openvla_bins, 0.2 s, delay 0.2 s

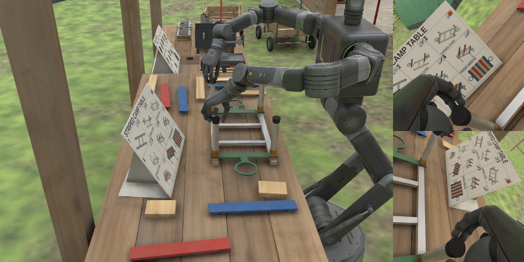R 77 -240 1824, 1 86 51, -56 43 -71, 34, tips 15 22 124, 24 71 125, 6 71 125, -10 40 65, -22 39 59. L 77 -46 1494, 2 86 51, 96 13 -26, 33, tips 15 -23 124, 24 -71 125, 6 -71 125, -10 -41 65, -21 -39 58. Base. Camera 1717, -1 -86 -51

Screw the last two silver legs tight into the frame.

128 127 128 127 59 87 88 128 128 128 128 128 128 128 128 128 128 128 128 128 128 128 128 128 129 127 59 88 89 128 128 128 128 128 128 128 128 128 128 128 128 128 128 128 128 128 128
